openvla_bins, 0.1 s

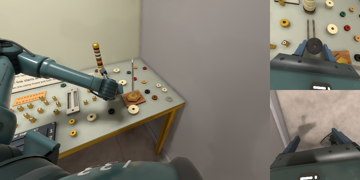R 325 894 434, -3 86 51, -83 26 -49, 110. L -127 8 604, -15 6 99, 98 -14 16, 55. Base. Head 21 42. Camera 1274, 0 -74 -67

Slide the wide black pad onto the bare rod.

128 128 128 128 128 128 255 131 117 115 128 131 131 108 128 128 128 128 128
